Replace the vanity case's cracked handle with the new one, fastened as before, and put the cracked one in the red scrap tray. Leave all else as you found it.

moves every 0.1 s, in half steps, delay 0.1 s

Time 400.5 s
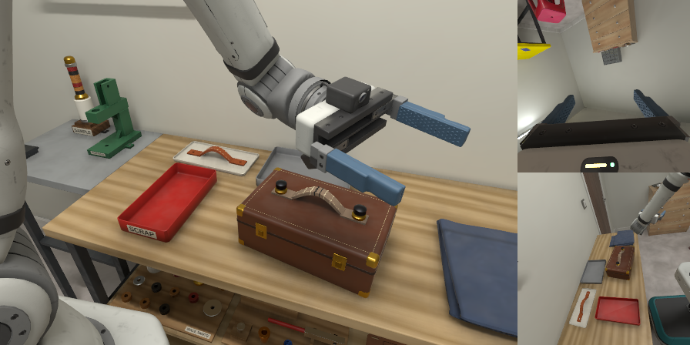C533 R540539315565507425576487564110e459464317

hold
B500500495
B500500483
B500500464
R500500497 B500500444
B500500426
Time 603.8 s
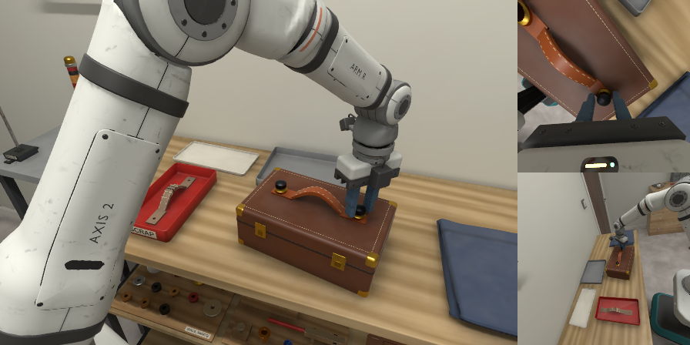C533 R547605376500600500591500541032e483504324

hold
hold
R500500500500500500468
hold
hold
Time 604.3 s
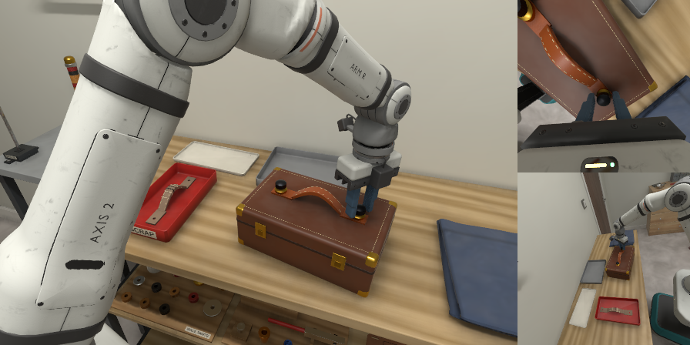C533 R547605376500600500590500543032e483504324

hold
hold
hold
R500500500500508500500
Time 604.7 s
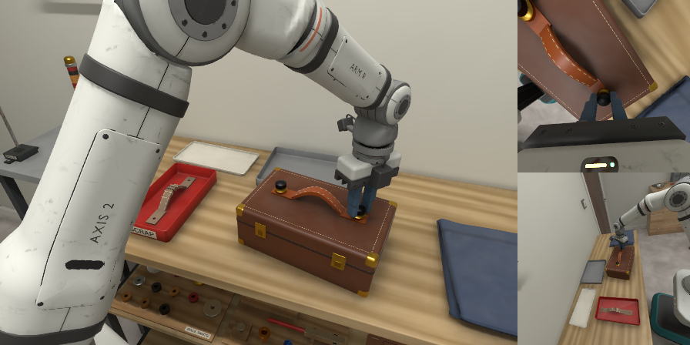C533 R547605376500600500590500543023e483504324

R500500500500548500500
R500500500500590500500
R500500500498612499500
R500500500499616497500
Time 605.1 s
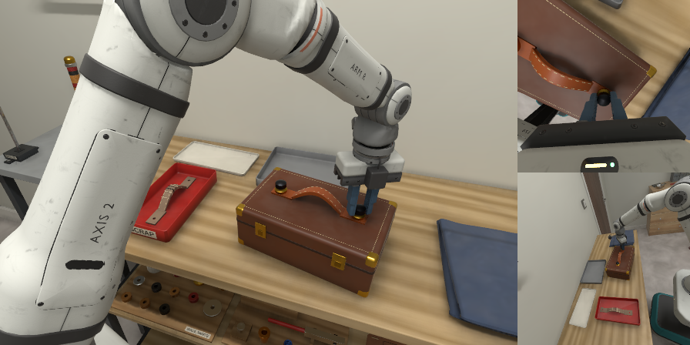C533 R547605376500600500600500503023e483504324

R500500500499616497500
R498500499501616498500
R498500499501618498500
R498500499499618497500
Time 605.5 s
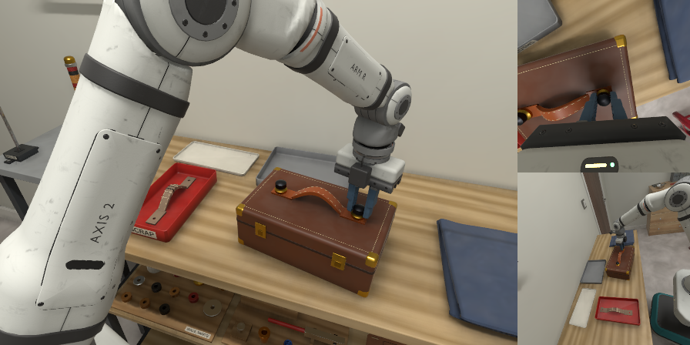C533 R548605376500600500570500428023e483504324

R498500499498618499500
R497500501500616500500
R497500501500616500500
R497500501500616500500
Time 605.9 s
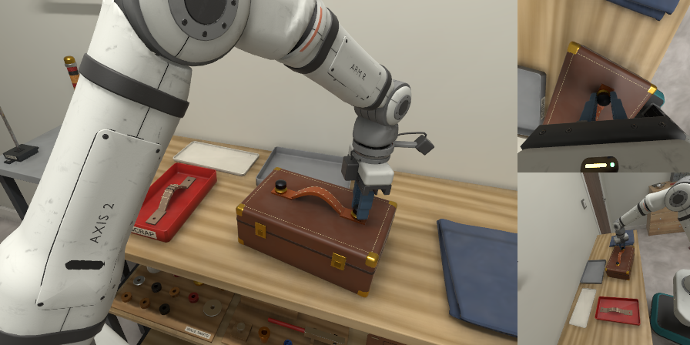C533 R548605376500600500494500400023e483504324

R497500501498618499500
R497500501498618499500
R499500502499618497500
R499500502501616498500
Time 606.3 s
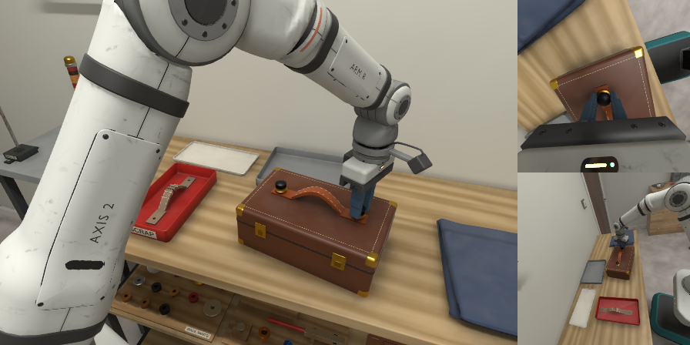C533 R548605376500600500422500438023e483504324

R499500502501616498500
R499500502501610498500
R499500502500572500500
R499500502500530500500
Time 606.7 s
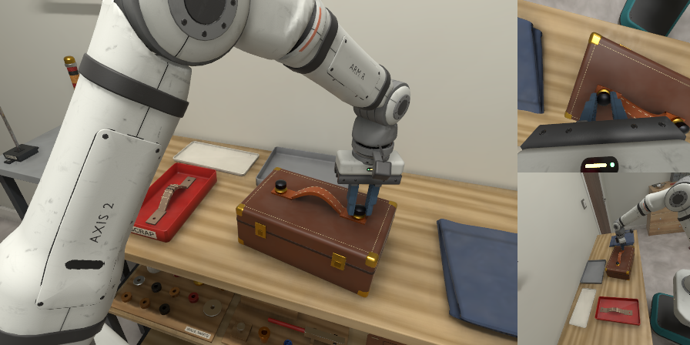C533 R547605376500600500401500510023e483504324

hold
hold
R500500500500528500500
R500500500500552500500
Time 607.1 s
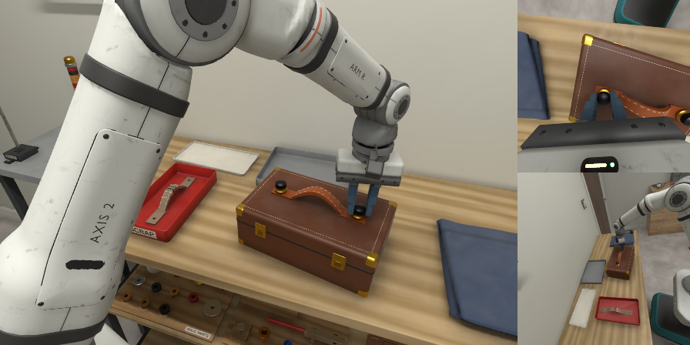C533 R547605376500600500401500517023e483504325

R498500499500542500500
R498500499500518500500
hold
hold
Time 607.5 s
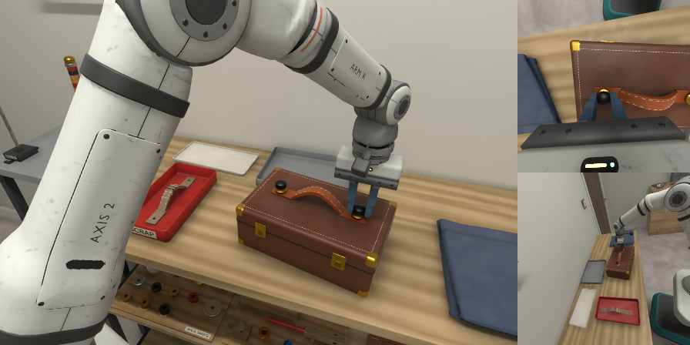C533 R547605376500600500408500539023e483504325

R498500499500502500540
R498500499500502500540
R498500499500502500540
R500498500500502500538
hold
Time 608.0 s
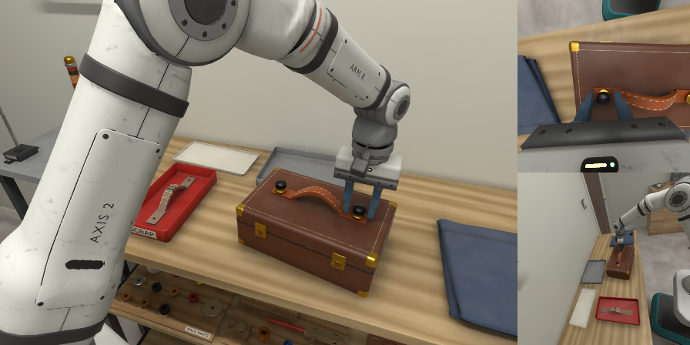C533 R547605376500600500408500540041e483504324

hold
hold
hold
hold
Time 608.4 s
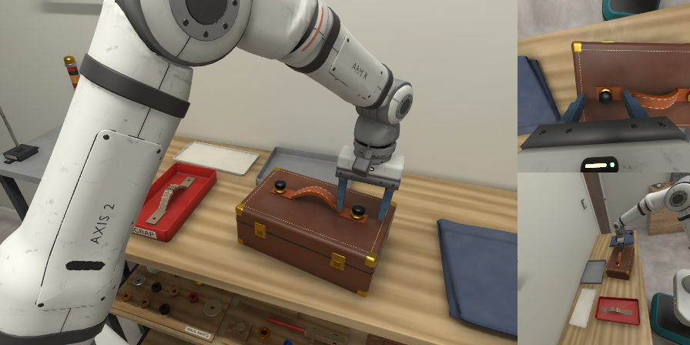C533 R548605375500600500409500540069e483504324

R495490502
R494476499500498500500
R493462487502496497500
R494456467502496492500
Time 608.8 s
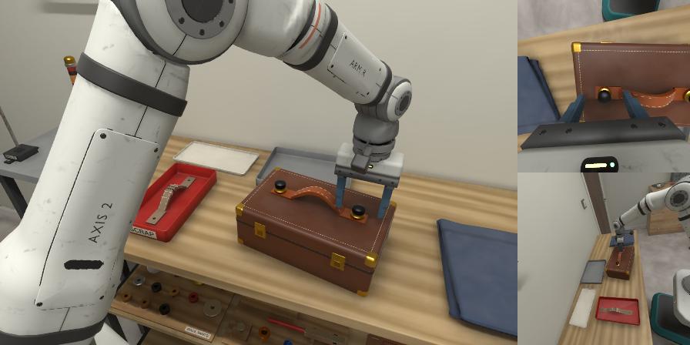C533 R547603376500600500408500540070e482504324

R487450445505494487500
R482444430507492483500
R481442420508490482500
R480444418506490481500
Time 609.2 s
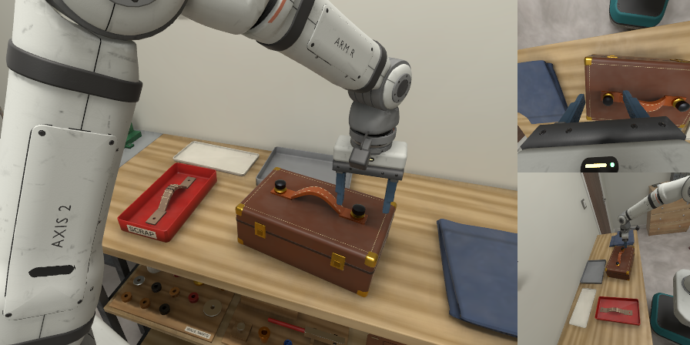C533 R545593366509600504407507536070e471496314

R480448418505490482500
R478450417505490482500
R481456420505490482500
R480464425505492482500
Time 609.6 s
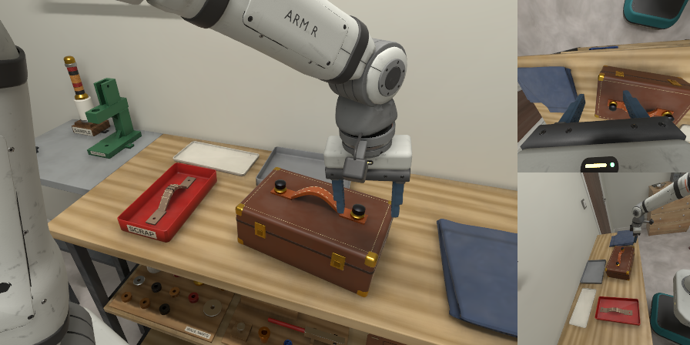C533 R541582349521597510406518530070e454490300

R484480443
R489494462500498496500
R498502483
hold
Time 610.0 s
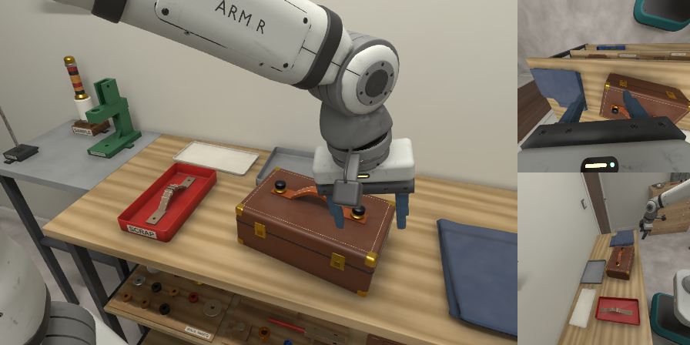C533 R537577336529595513407525527070e442488292

hold
R500500500
hold
hold
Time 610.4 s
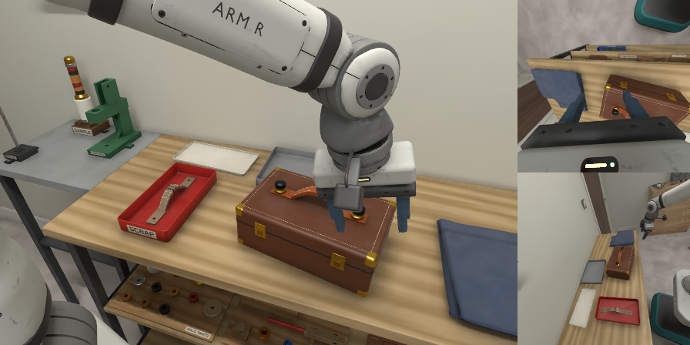C533 R538577336529595513407525527070e441488292

hold
hold
hold
hold
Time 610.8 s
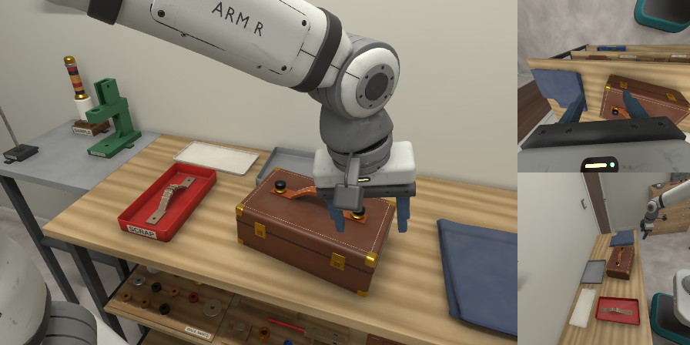C533 R537577335529595513407525527070e441488292

hold
hold
hold
hold
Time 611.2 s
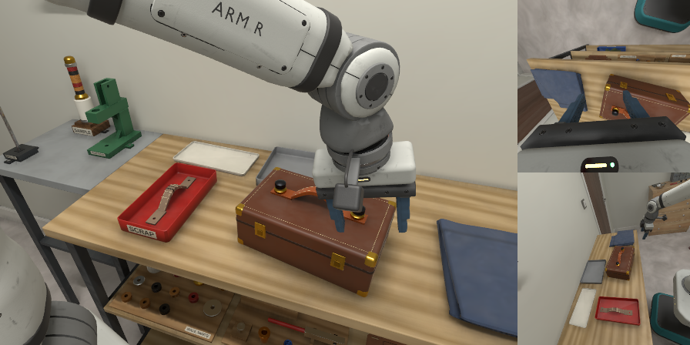C533 R537577335529595513407525527070e441488292

done
